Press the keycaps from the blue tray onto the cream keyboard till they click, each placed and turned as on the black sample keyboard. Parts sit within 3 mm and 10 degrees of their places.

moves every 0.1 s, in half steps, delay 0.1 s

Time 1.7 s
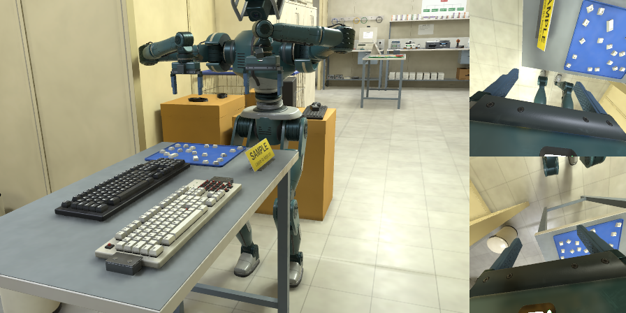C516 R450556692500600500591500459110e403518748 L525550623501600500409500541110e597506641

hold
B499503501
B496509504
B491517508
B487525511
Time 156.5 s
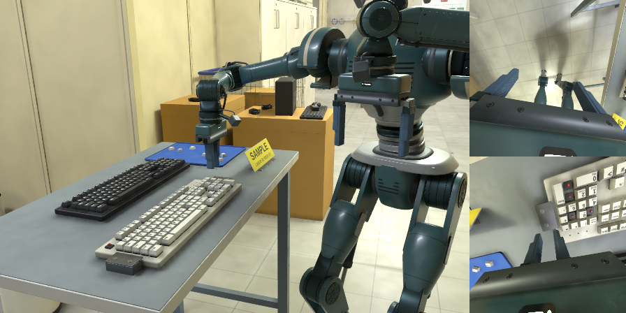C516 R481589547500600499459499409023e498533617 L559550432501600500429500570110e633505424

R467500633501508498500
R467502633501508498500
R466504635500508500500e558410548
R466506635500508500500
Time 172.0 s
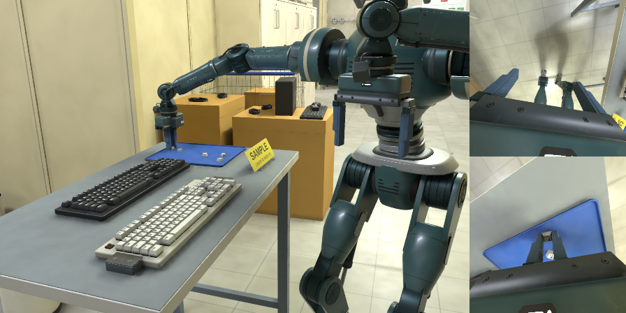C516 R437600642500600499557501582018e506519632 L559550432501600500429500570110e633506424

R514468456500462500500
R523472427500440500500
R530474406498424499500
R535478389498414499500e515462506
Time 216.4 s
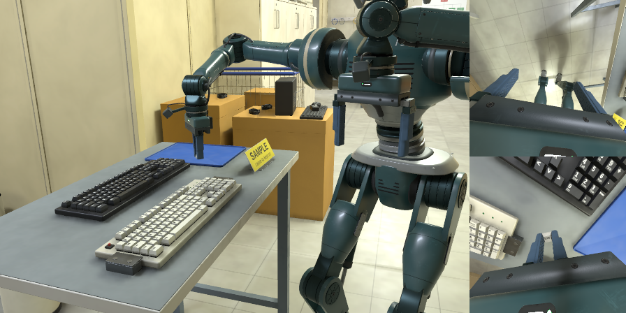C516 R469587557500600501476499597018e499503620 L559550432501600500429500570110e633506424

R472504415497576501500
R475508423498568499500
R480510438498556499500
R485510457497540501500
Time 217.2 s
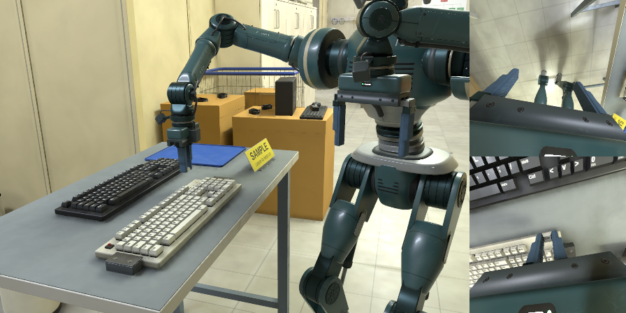C516 R464590538500600500537500593018e492495595 L559550431501600500429500570110e633506424

hold
hold
B503502500
B510505500
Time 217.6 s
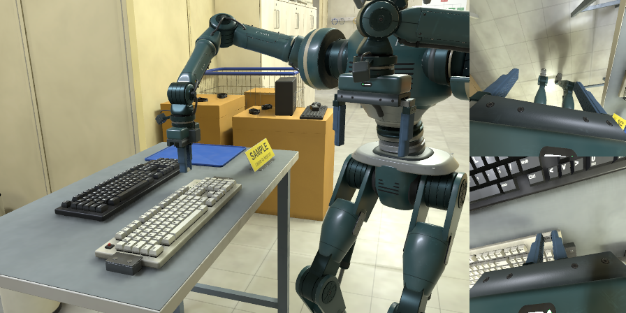C516 R464590538500600499537501593018e492495595 L559550432501600500429500570110e633506424

B520510500
B529515500
B538519499
B545523499
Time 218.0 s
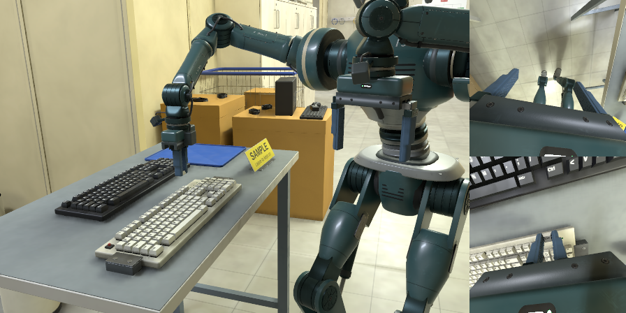C516 R461590528500600499537501593018e489495588 L556550422501600500429500570110e630506417

B551526499
B555528500
R500500500 B559530500
B562532499
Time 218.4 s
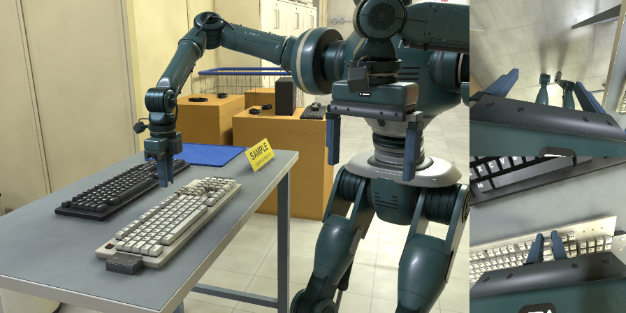C516 R452590502500600499537501593018e480495559 L547550395501600500429500570110e621506388

B563532499
B563532499
B560531499
B557529499
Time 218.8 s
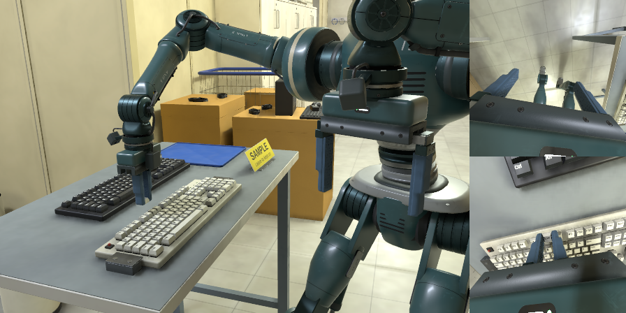C516 R444590477500600499537501593018e474495538 L539550370501600500429500570110e614506366

B552526499
B547524500
B541521500
B533517500
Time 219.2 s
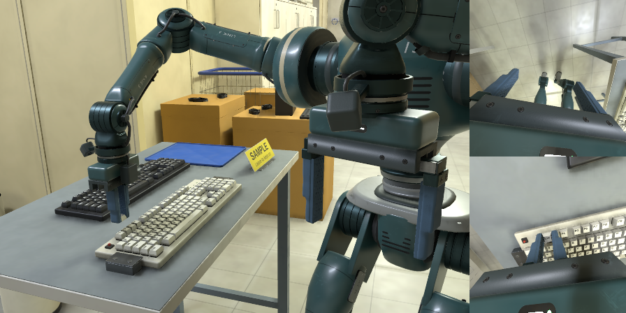C516 R436590452500600500537500593018e464495509 L531550345501600500429500570110e604506338

B524512499
B515508499
hold
hold
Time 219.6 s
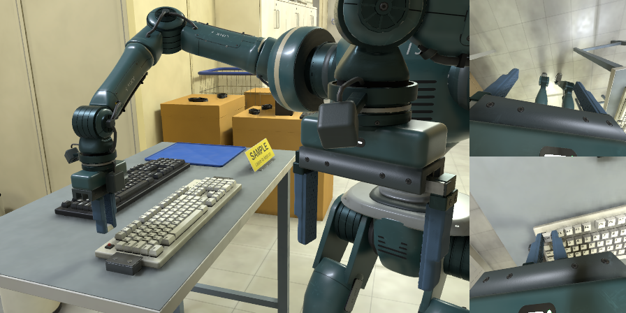C516 R434590445500600500537500593018e462495502 L528550337501600501429500571110e602506330

hold
hold
hold
hold
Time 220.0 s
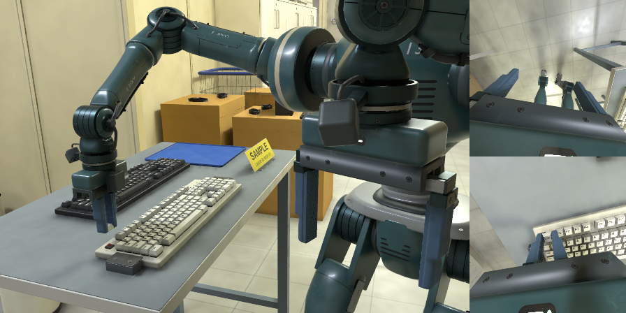C516 R434590445500600499537501593018e462495502 L528550338501600500429500571110e602506330

hold
R505504493
R508508486500498500500
R508508486
R503506493
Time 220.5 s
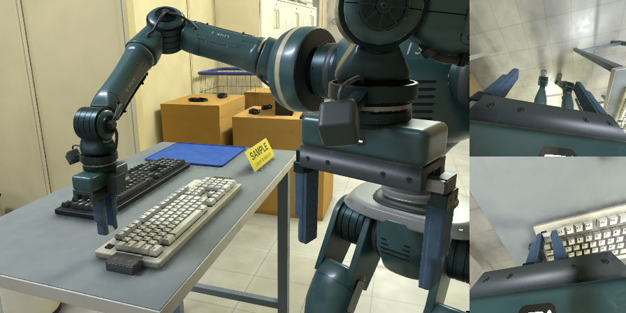C516 R435591444500600499537501593018e462495501 L528550338501600500429500571110e602506330

hold
R501500498
hold
hold
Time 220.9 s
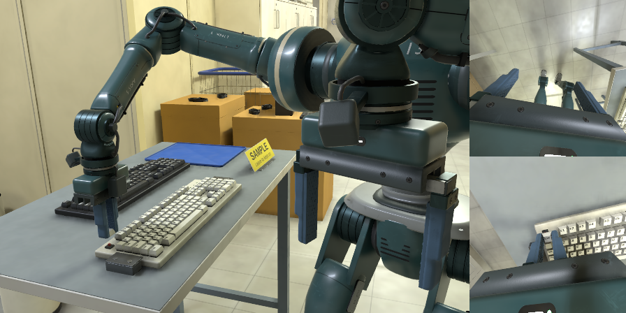C516 R435592443500600499537501593018e462495500 L528550338501600500429500571110e602506330

hold
R500500496
R501502492
R501508492
R500516496
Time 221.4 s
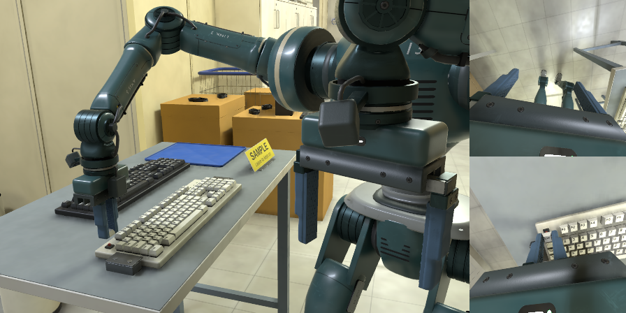C516 R435592442500600499537501593018e462495499 L528550338501600500429500571110e602506330

R498520499
R500520500
R500514500
R500508500
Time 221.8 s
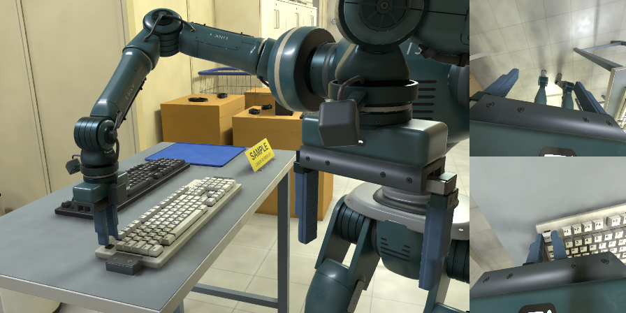C516 R435596441500600499537501593018e461497497 L528550338501600500429500571110e602506330

hold
hold
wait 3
R500500500500500500510
R500500500500500500504
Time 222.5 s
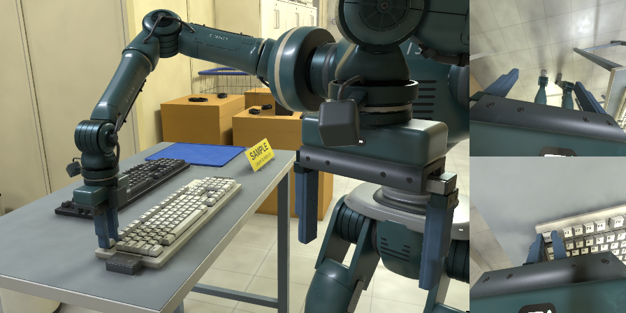C516 R435597441500600499537501593018e461497496 L528550338501600500429500571110e602506330

hold
hold
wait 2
R500488500
R502478501500500500479
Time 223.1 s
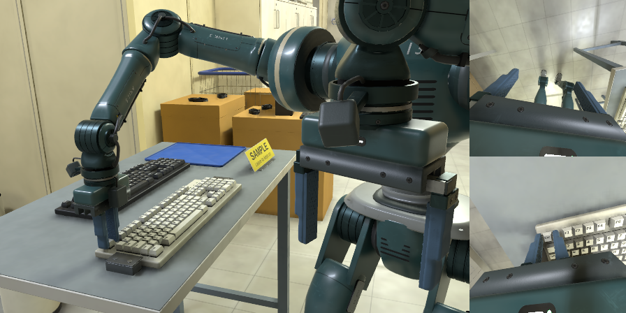C516 R435596441500600499537501593022e461497497 L528550338501600500429500571110e602506330

R502482501
hold
hold
R499502502
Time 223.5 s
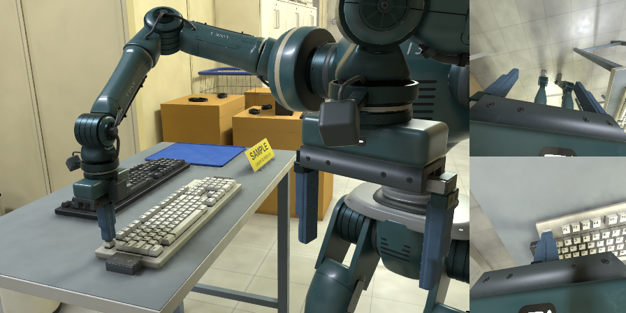C516 R435593441500600499537501593000e461495498 L528550338501600500429500571110e602506330

R500510500
R500518500
R498524499
R500530500
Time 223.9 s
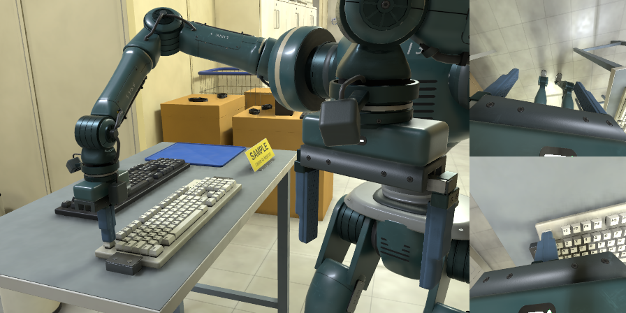C516 R435595441500600499537501593000e461496497 L529550338500600500429500571110e602506330

R500530500
hold
R499530502
hold
R500526500
R500504500
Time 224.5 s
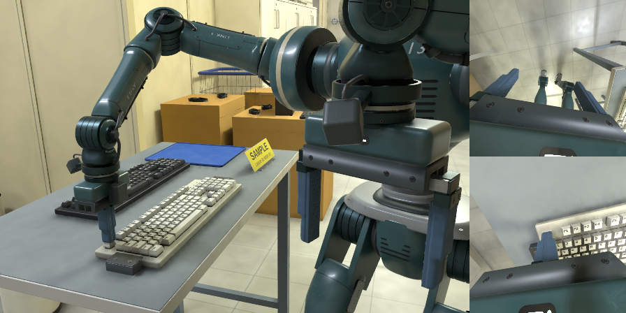C516 R435595441499600499537501593000e461496496 L529550338500600500429500571110e602506330

R500478500501500498540
R507446499500500500540e511480526
R518420499498500499540
R533406503498500499540
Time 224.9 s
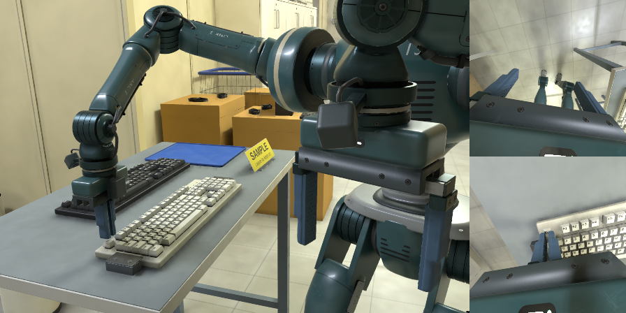C516 R436590441500600500537500593010e462494499 L528550338501600500429500570110e602506330

R546400504500500500540
R559408503500500500540
R566424503501500498540
R560448505501500498540
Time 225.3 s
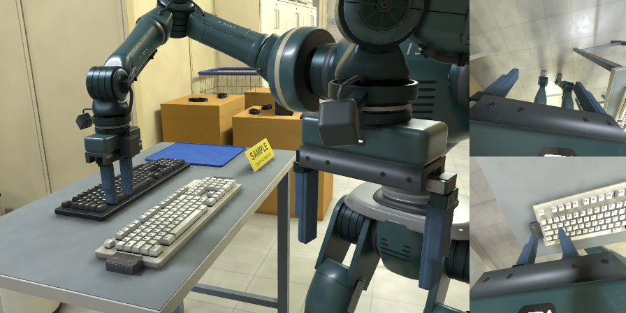C516 R447568442499600499536501593051e469484510 L529550338501600500429500571110e602506330

R548468504501500498540e512492522
R529484503501500498540
R513494501500500500537
R503498499500500500500
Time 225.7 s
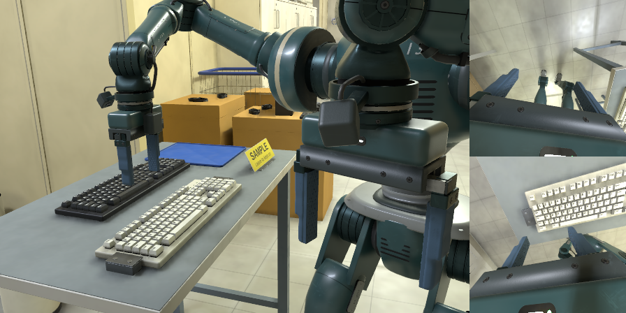C516 R455562443500600499537501593082e471483513 L528550338501600500429500571110e602506330

hold
hold
hold
hold
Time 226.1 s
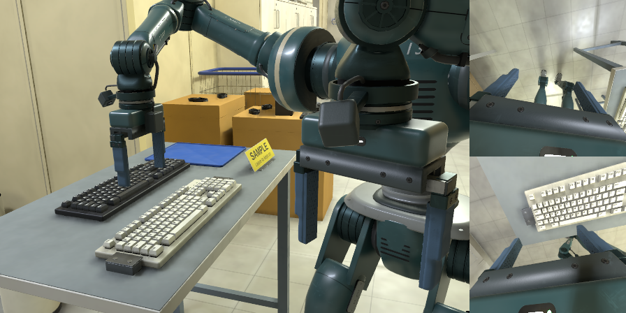C516 R455562443500600499537501593110e471483513 L528550338501600500429500571110e602506330

hold
hold
hold
hold
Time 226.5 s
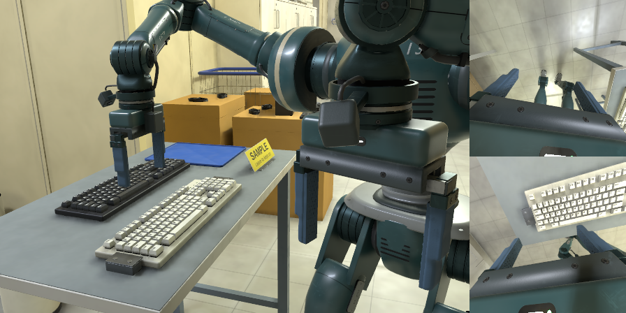C516 R455562443500600499537501593110e471483513 L528550338501600500429500571110e602506330

hold
hold
hold
hold
